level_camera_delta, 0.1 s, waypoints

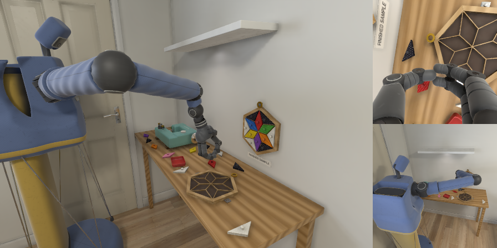R 124 436 911, 33 94 0, -77 26 -59, 0, tips 0 -9 158, 15 6 160, -15 6 159. Base. Camera 1355, -1 27 96, 100 4 0

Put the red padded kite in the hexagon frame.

R500500499500501500500t500500500i500500500m500499500 B500500501
